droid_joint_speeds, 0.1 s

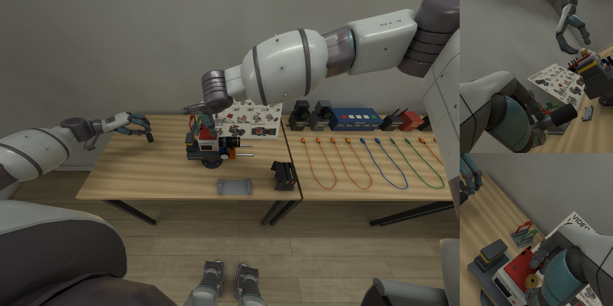R joints 108 16 -112 113 58 -61 82, 556 157 245, -6 -6 -100, 89 45 -8, 35, tips 21 30 153, 34 86 154, 9 86 155. L joints 10 71 -18 82 159 -52 -103, 590 515 156, 40 -50 -77, -47 61 -64, 14, tips 21 -39 153, 34 -73 155, 8 -74 154. Torso joints 567. Base. Head 8 54. Camera 102 10 717, 58 8 -81, 14 -99 0

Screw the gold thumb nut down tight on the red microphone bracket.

[0.13, 0.09, -0.18, -0.15, 0.55, 0.91, -1.57, 0.70, 0.000, 0.000, 0.000, 0.000, 0.000, 0.000, 0.000, 0.000, 0.000, 0.01, 0.00, 0.00, -0.01, 0.00, -0.01, 0.00, 1.00, 0.000, 0.000, 0.000, 0.000, 0.000, 0.000, 0.000, 0.000, 0.000, -0.001, 0.000, 0.000, 0.00, 0.00, 0.00]
